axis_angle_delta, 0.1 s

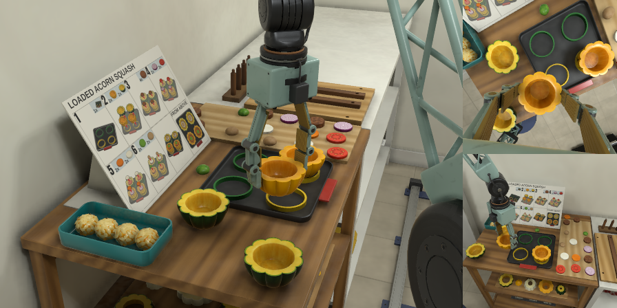R 129 -651 130, 0 1 -100, -87 -50 -1, 111. Base. Camera 299 347 713, -6 -88 -48, -100 7 0

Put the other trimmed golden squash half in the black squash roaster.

position: -2.2 -4.4 -0.7; rotation: -0.94 0.33 -0.05 1.0; gripper: 10.7
base: 0.0 0.0 0.0
